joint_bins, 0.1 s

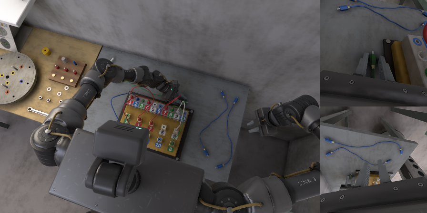R joints 98 62 -122 110 -59 12 21, 412 -380 198, -13 28 -95, -91 -42 0, 21. L joints 62 9 -122 58 -4 29 -125, 504 -42 19, -11 -79 -60, -99 14 0, 26. Torso joints 892. Base. Camera 83 -101 1238, 27 13 -95, 31 -95 -4

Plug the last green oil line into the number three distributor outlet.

128 128 128 128 128 128 128 49 127 127 128 126 128 129 128 60 128 128 128 128
